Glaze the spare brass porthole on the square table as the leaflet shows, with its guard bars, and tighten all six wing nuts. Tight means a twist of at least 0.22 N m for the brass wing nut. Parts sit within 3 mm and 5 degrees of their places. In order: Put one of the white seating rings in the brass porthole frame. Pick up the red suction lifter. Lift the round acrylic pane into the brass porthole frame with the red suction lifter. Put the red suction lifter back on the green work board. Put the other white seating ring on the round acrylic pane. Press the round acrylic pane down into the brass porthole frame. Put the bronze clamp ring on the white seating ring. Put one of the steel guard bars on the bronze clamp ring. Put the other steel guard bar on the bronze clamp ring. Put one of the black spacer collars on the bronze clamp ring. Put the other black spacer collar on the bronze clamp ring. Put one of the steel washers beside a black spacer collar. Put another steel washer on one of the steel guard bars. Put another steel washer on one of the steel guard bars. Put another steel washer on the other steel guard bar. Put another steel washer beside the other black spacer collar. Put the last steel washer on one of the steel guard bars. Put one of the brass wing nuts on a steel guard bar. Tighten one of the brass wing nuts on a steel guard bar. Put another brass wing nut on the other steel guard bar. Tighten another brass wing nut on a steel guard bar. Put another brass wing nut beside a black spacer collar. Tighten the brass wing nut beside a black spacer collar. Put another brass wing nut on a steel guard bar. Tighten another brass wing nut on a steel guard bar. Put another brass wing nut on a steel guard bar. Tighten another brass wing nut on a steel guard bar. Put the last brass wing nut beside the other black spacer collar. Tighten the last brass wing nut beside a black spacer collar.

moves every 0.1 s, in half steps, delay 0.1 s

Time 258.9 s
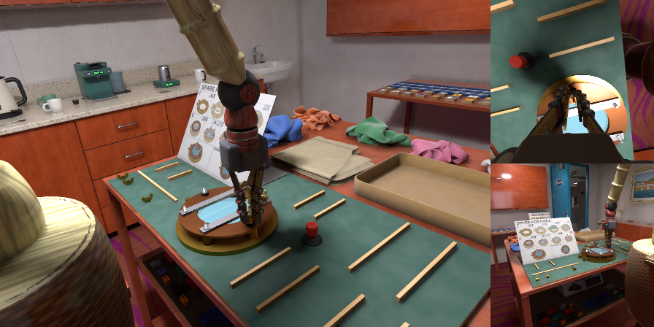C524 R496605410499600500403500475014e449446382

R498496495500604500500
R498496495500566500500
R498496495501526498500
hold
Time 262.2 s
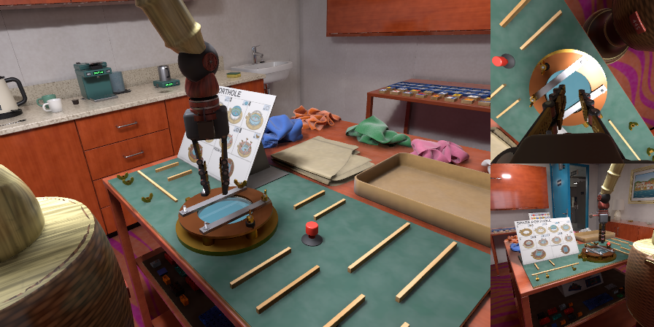C524 R473591426501600499403501477028e428436384

R412502558501402503500
R412504558501402503500
R411508560501402503500
R411512560503402504500
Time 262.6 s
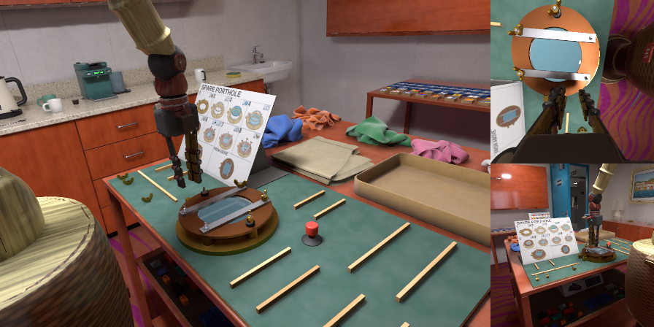C524 R454592439501600499444500417028e420437391

R412516558503402504500
R413520556501402503500
R415526556501402503500
R421532554501406503500
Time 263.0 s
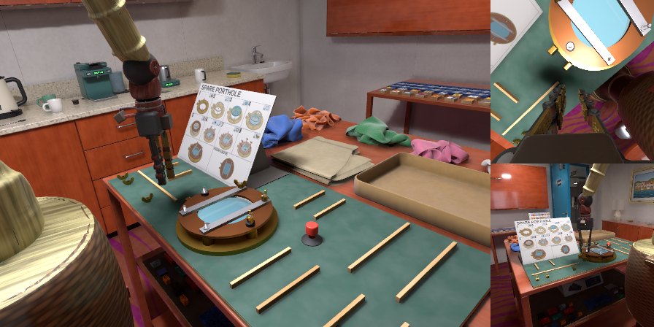C524 R435596453501600499514499401028e414440400

R433534547501418503500
R446534535501432503500
R463528524503450504500
R478518513503466504500
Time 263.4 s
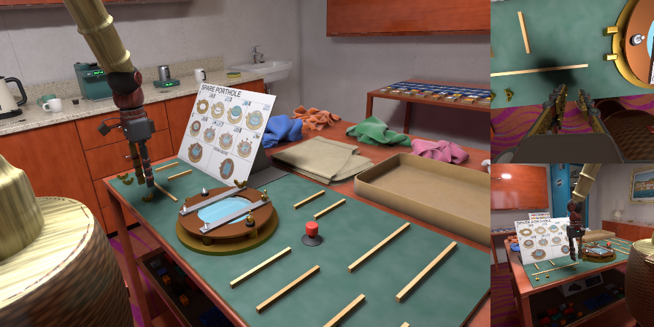C524 R421604462501600499566498425028e409446409

R491508504502484501500
hold
hold
hold
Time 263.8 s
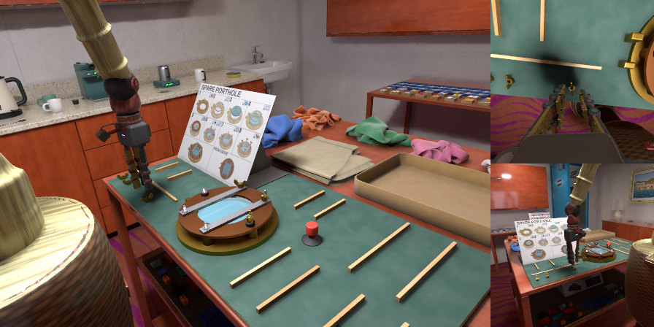C524 R420606464501600500574499432028e409447411

R499510497502498501500
R498524499
R498538499
R498544499502498501472
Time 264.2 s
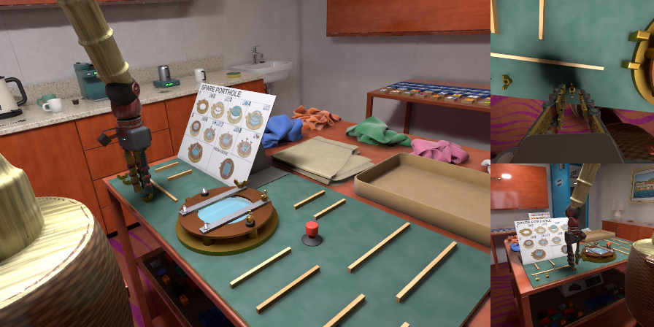C524 R420611464500600500574500433028e410450414

R499536497
R500520496
R499504497500500500500
R499498497
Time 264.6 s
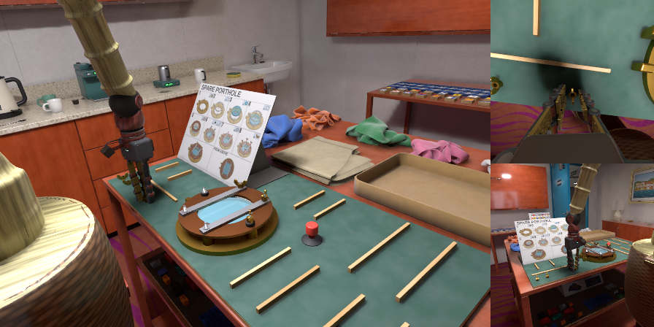C524 R419617464500600500575500434025e410454418

hold
hold
hold
hold
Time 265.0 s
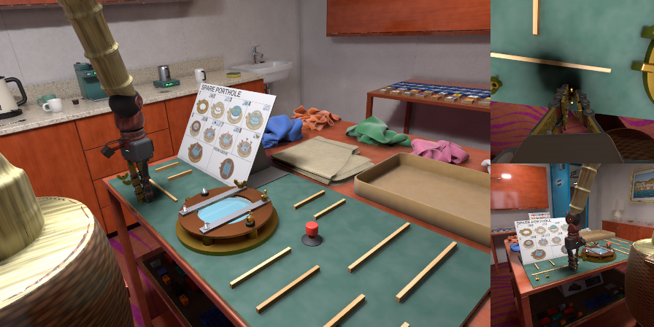C524 R419617464500600500575500434014e410454418

R503486495
R506474492
R515458480
R526446466500498500500
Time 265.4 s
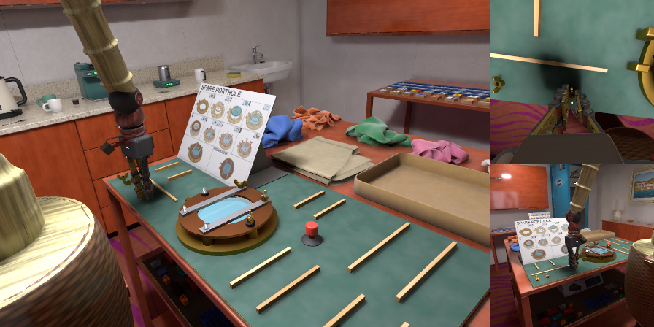C524 R421613462500600500575500434013e411450414

R543436452500496500500
R554438438498494499500
R562446426498494499500
R568456420498494499500
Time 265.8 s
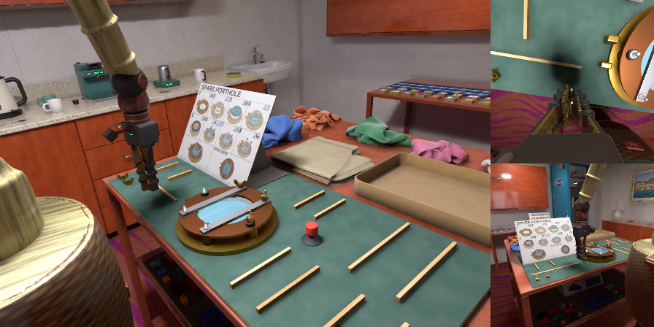C524 R432600450499600501577501437013e415440399

R574466417498496499500
R575476415498496499500
R575482415496494498500
R576486413496494498500
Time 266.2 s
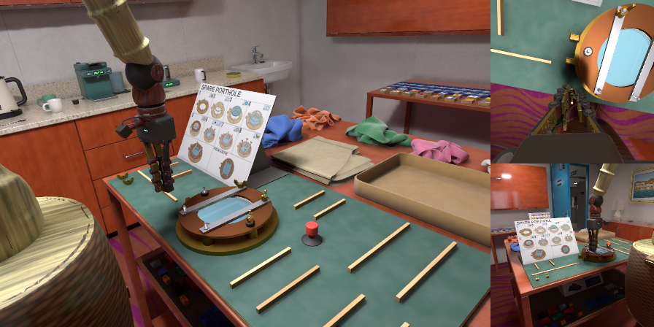C524 R448595432498600501580502440013e420435386

R577492411497494496500
R576498413497496496500
R571506419496496498500
R564512427496496498500
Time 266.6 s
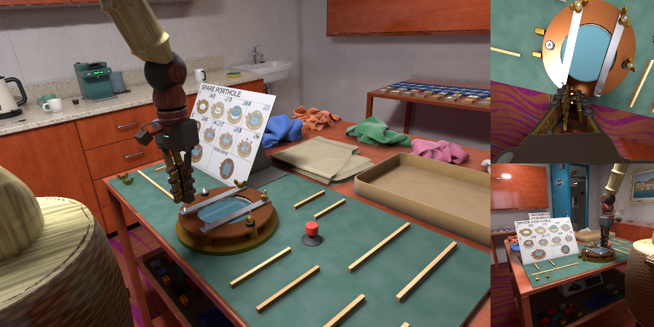C524 R464594414498600501582502442013e426435378

R550516442497496496500
R532516460
R515512479498498499500
R505508491
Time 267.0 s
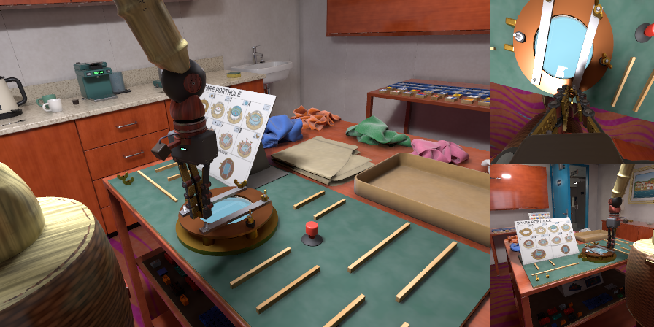C524 R471598406499600500583501444013e431436376

R502504496
R501502498
hold
R499498497
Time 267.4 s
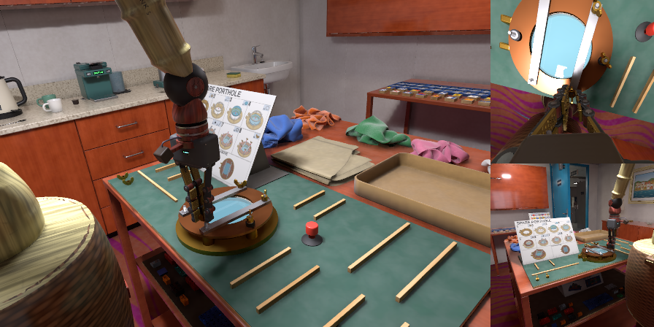C524 R472599405499600500583501444013e433437377

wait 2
R499500497501500498500
R499502497
R499504497
R499506497
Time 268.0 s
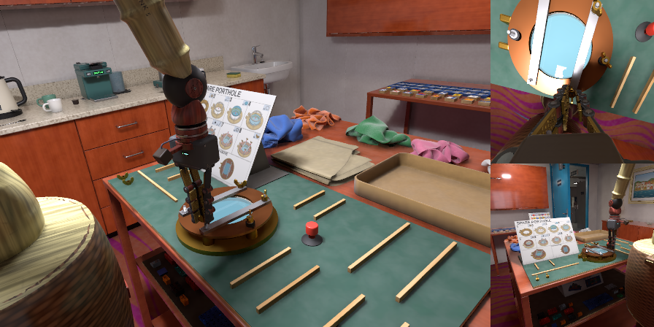C524 R472600405500600500583500444013e433438377

R499508497
R499508497
R499508497501500498500
R499508497
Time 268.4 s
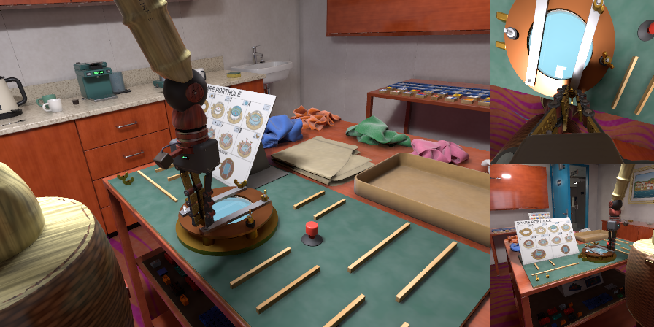C524 R472602405500600500583500444013e434439378

hold
hold
R497500496500548500500
R496500498500594500500
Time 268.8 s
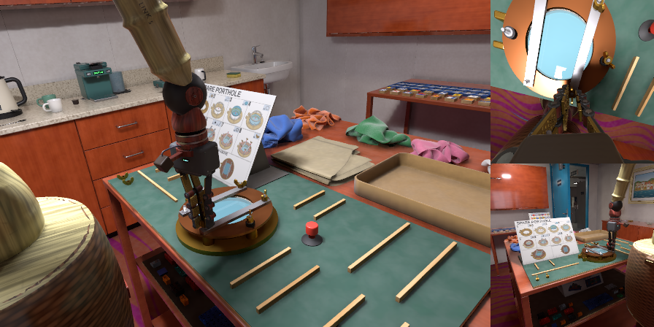C524 R472603405501600500583500444013e435439378

R496500498500612500500
R496500498500614500500
R496500498502614501500
R496500498502614501500
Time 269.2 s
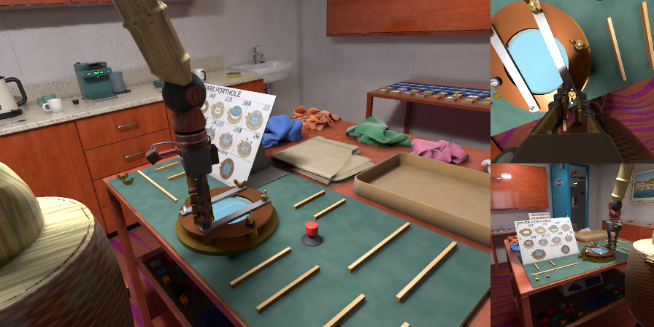C524 R471603405501600499511499401013e434439379

R498500499502614501500
R498500499500614500500
R498500499500614500500
R498500499502614501500
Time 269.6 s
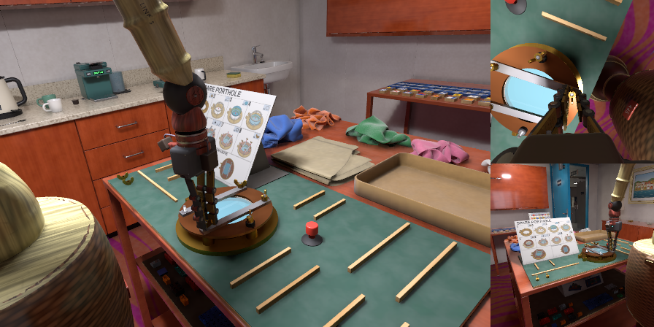C524 R471603406500600499433499426013e435440379

R499500497502616501500
R499500497500616500511
R499500497500614500500
R499500497500606500500
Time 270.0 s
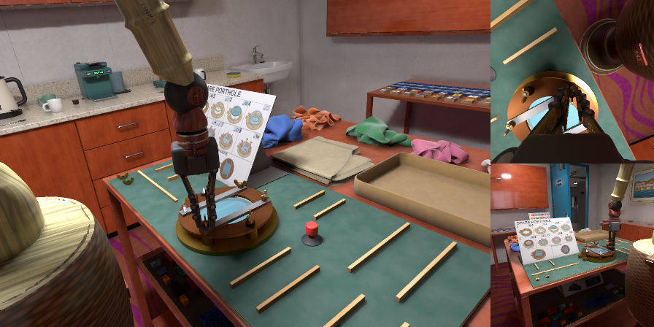C524 R472603406500600500400500501013e435440379

R499500497500568500500
hold
hold
hold
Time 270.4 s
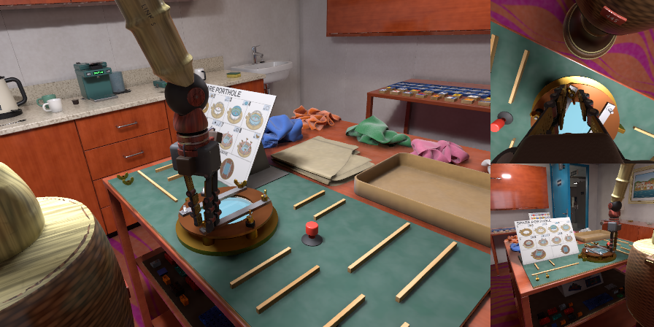C524 R471603406499600500409500540025e435440379

R499496497500500500500
hold
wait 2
R494494486
R487488473
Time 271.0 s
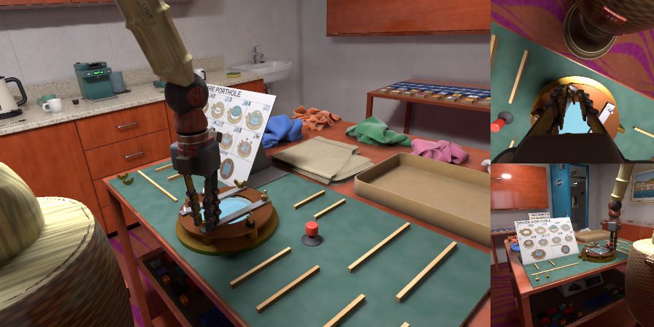C524 R471603405499600500409500540024e435439378

R482486466
R484488465500500500475e484492478
R489494474500500500500e489498486
R495496484
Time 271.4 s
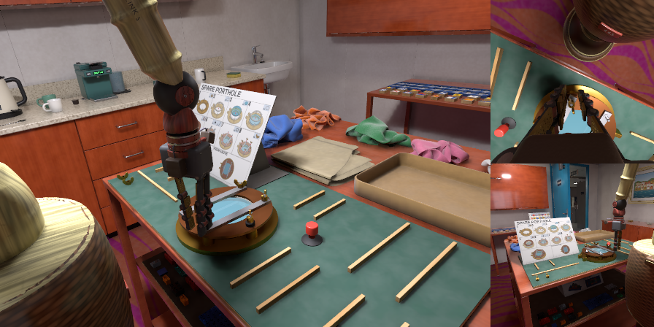C524 R468601399500600500409500540024e431437374

R497498492
hold
hold
hold
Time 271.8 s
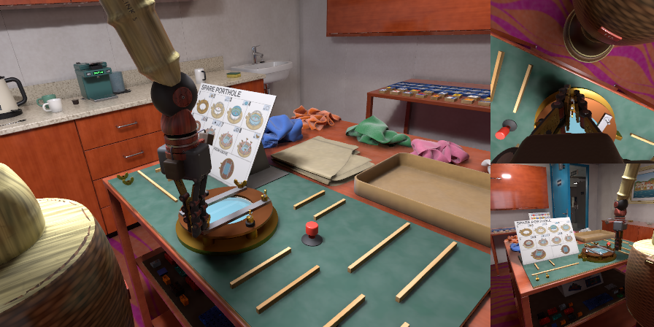C524 R468602398500600500409500541000e431437373

hold
hold
R490496511500482500500
R481496524500462500500
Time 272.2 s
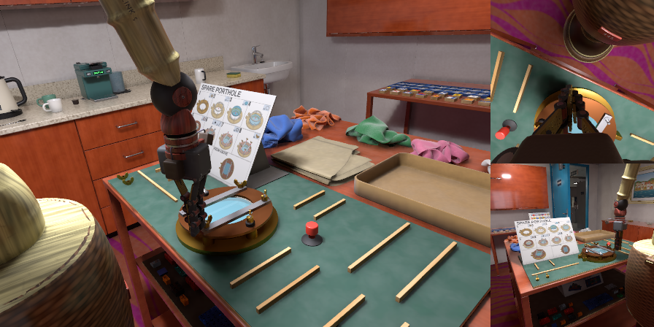C524 R467601398500600500407500536000e430437374

R484496537500454500500
R491498545500456500500
R502498548502456501500
R510498546502454501500
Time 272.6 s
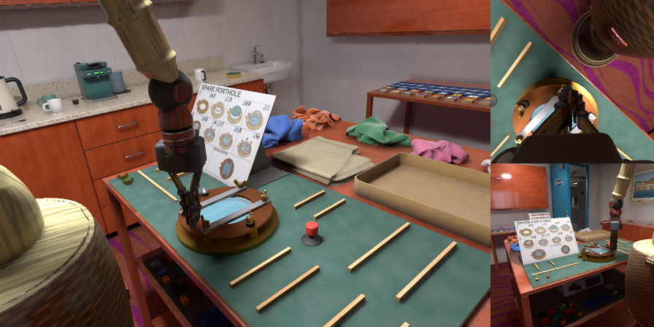C524 R465601406500600499400500508000e429438377

R518498536502456501500
R522498523502456501500
R529498508502456501500
R538498497503456499500
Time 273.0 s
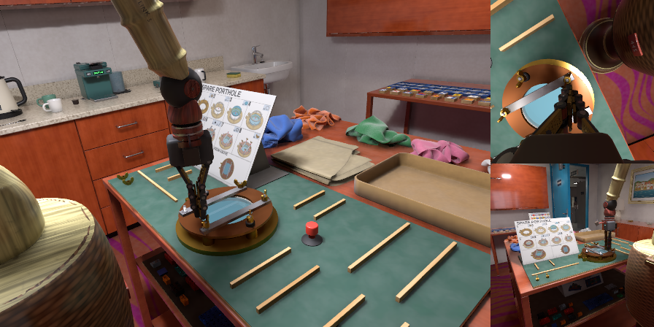C524 R468601413499600499403499474000e432439382

R537498476503456499500
R534496464501456498500
R527496456500456500500
R519496454500456500500
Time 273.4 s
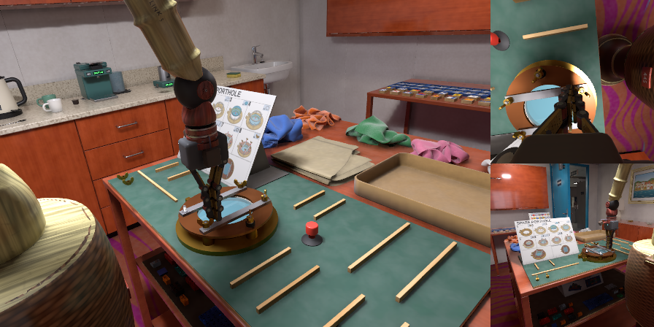C524 R476602409500600500417500444000e436440380

R510498454498454499500
R498498461498454499500
R482498470498456499500
R472498481501456498500
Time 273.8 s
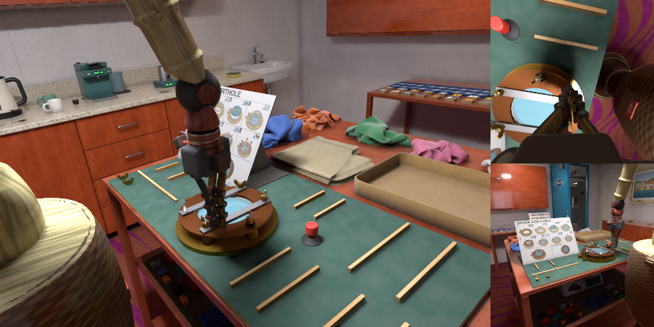C524 R477601400500600500444500417000e436439375

R458498490500456500500
R453498500498456499500
R447498511497456501500
R455498522500456500500
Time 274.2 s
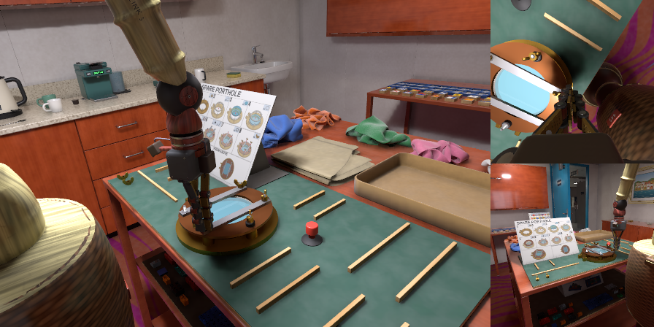C524 R469602399501600499470500405000e432438374

R467498526501456503500
R481498528501456503500
R498498530502456501500
R513498531502456501500
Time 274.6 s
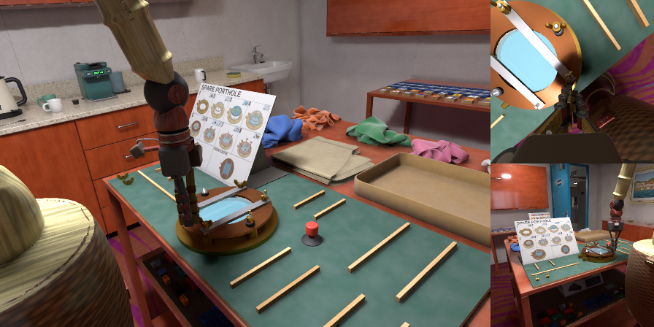C524 R463602406500600499507499400000e429438378

R528498528500456500500
R540498523500456500500
R547496517502456501500
R547496509502456501500
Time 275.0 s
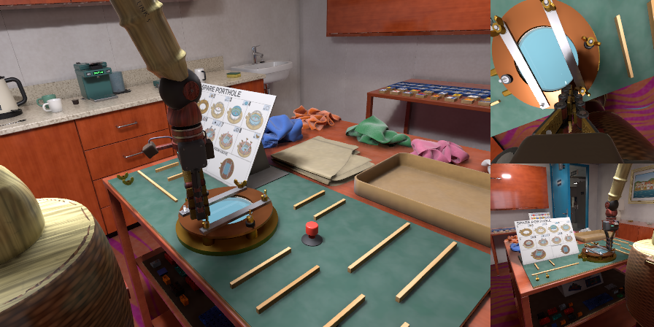C524 R471602411500600499539499408000e434440381

R546496499501456498500
R534498486501456498500
R522498475501456498500
R508498466501456498500
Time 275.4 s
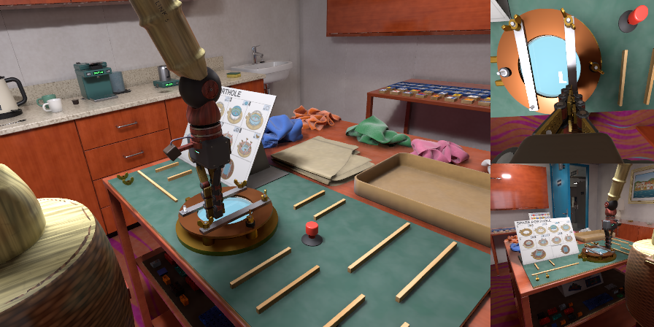C524 R479602410500600500567500426000e438441380

R495498457500454500500
R484498452498454499500
R474498451498456499500
R469498459500456500500
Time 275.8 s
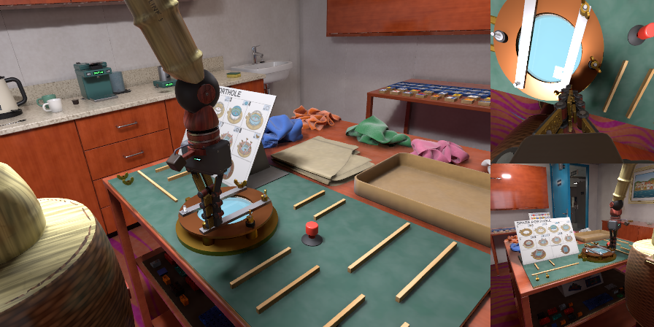C524 R476602401500600500588500453000e436439375

R466498474500456500500
R466498487498456499500
R466500501497456501500
R466500514497456501500
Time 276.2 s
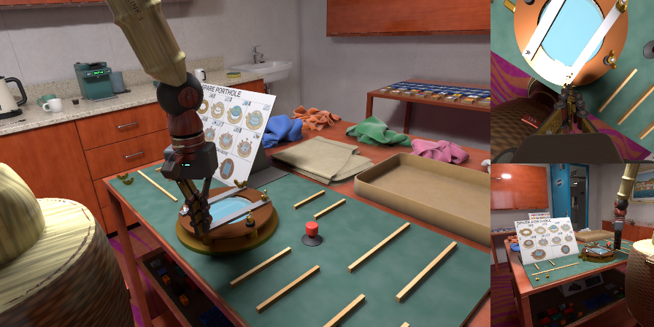C524 R471602398501600501598499480000e433438373

R474498534500456500500
R482498545499456502500
R493498548501456503500
R500498547502456501536
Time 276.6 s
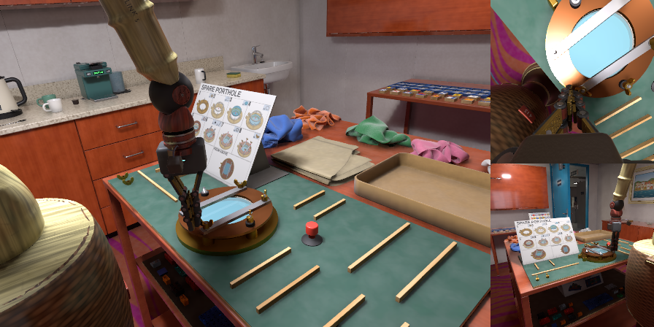C524 R466602406500600499599500517000e431438379

R510496541502456501500
R514496530502458501500
R512496515503474499500
hold
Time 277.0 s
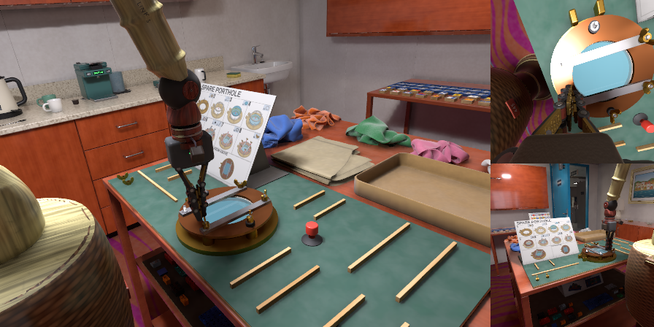C524 R468602414500600500590500544007e432439382

R499498497
hold
R499498497500500500500
hold
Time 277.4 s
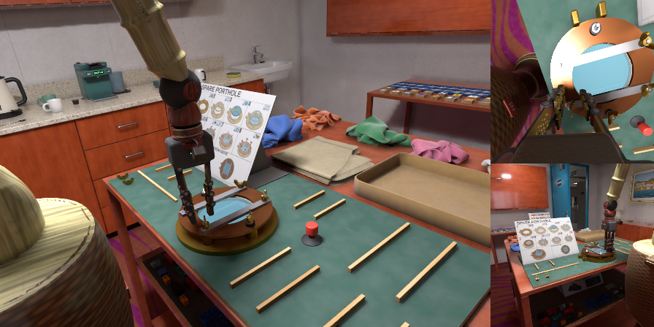C524 R468602414500600500590500544036e432439382

hold
R506498485500506500500
R511502470500514500500
R515504463500516500500
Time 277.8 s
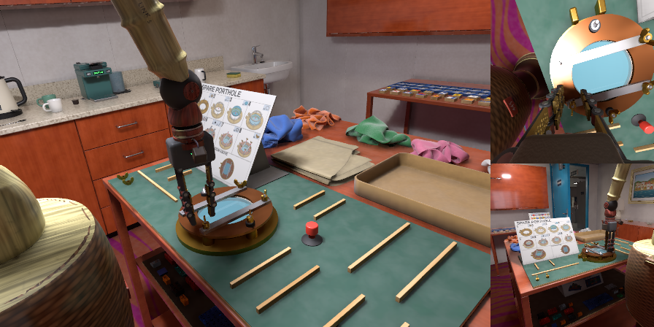C524 R469603411500600500592500540036e433439381

R514506464500514500464
R508504475500512500500
R503502486500514500500
R501500494500528500500
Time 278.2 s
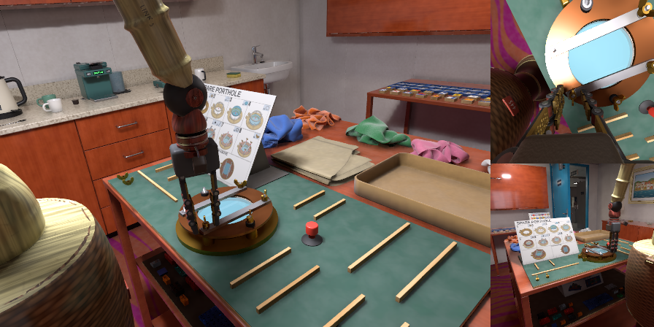C524 R471604406500600500595500530034e435440379

R499498497500548500500
R501498498500578500500
R501498498500602500500
R497498496500612500500
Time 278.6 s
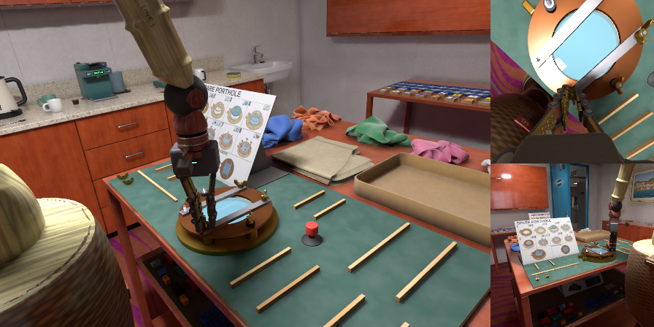C524 R472604406500600500597500476014e435440379

R497498496500614500500
R497498496500614500500
R497498496500614500500
R496498498502614501500
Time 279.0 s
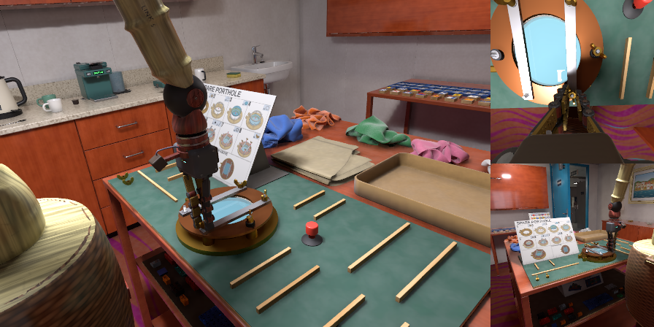C524 R472604406501600499546499411013e435440379

R496496498502614501500
R496496498502614501500
R496496498502616501500
R496496498502616501500
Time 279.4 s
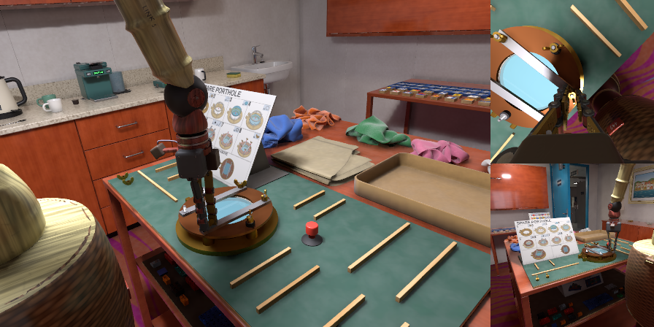C524 R472604406500600499464499407013e435440379

R498496499503616499500
R499496497503616499500
R499496497501618498500
R499496497500618500500
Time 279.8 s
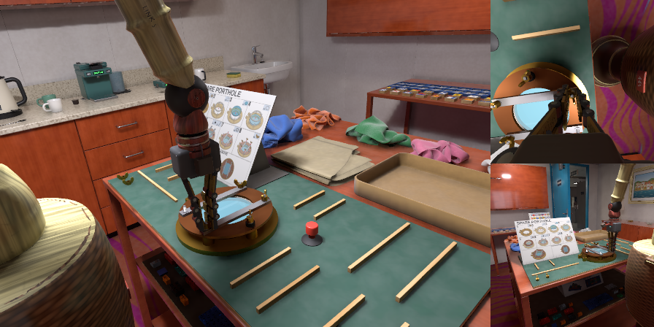C524 R472604406500600499406499465014e435440379

R497496496501610498500
R497496496501570498500
R497496496501528498500
hold
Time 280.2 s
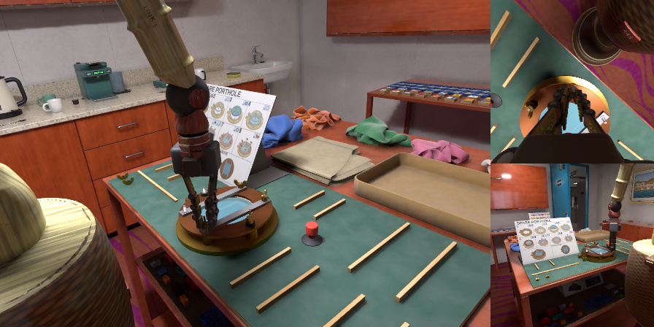C524 R472604406499600499401499515015e435440379

hold
R496496498500504500516
hold
R496496498501502498500
hold
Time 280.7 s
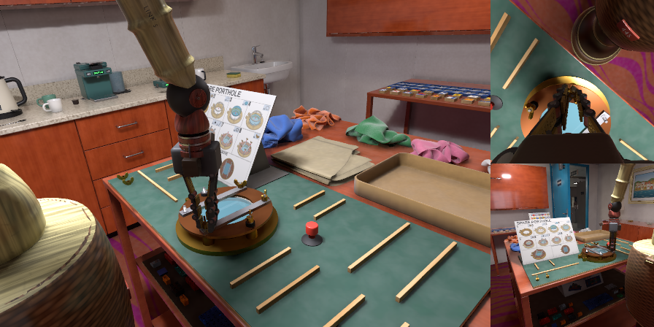C524 R472604406499600499401499516016e435440379

R497496496
hold
hold
hold
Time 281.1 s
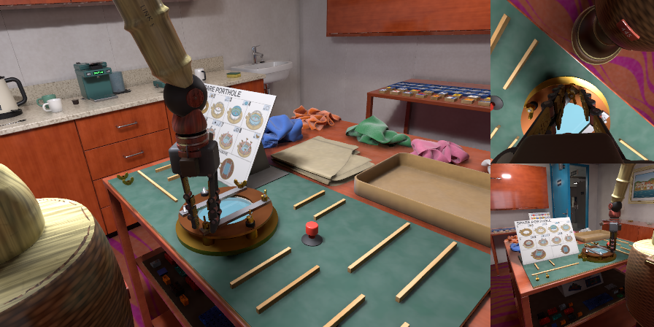C524 R471604405500600500401500517032e435440379

R499490497
R498480499
R495468502500498500500
R491460509500492500496
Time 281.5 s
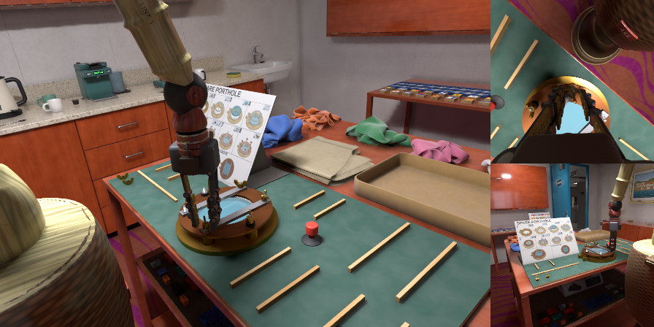C524 R471602406500600500401500517032e434439378

R479456523500482500500
R465458538500470500500
R448466557499456502500
R436476573501444503500
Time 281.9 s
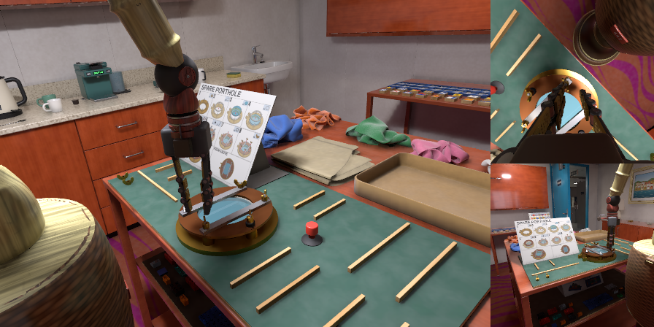C524 R467594411501600499400501504032e426435376

R428488584501438503500
R422492586501436503500
R421496588503434504500
R421498588503432504500
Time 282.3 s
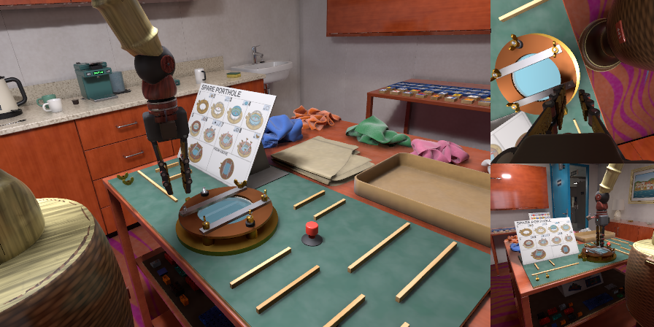C524 R450591431501600498411500455028e417434384

R422500586503432504500
R421500588503434504500
R421504588503434504500
R421506588501434503500
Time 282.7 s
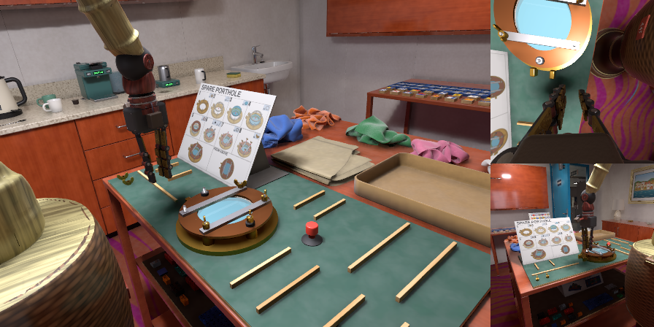C524 R433591450501600499443499418028e412437395

R422510586501434503500
R421512588503434504500
R422514586503432504500
R422518586504432502500
